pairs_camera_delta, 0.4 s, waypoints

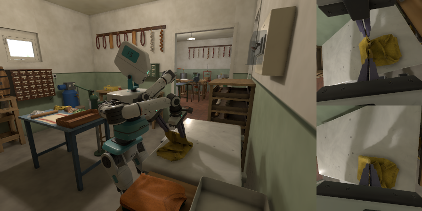R 151 180 951, 28 81 51, -55 58 -60, 5. L 55 158 1023, 56 79 25, -55 58 -60, 4. Base. Camera 1388, -1 -97 -24

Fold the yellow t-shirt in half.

R: position x=+7 y=-2 z=+10 rotation rx=+0.0 ry=+0.3 rz=+0.3 grip=+2 | L: position x=+5 y=-2 z=+7 rotation rx=+0.0 ry=-1.4 rz=-0.3 grip=+2 | base forward=+0 left=+0 turn_left=-2.0
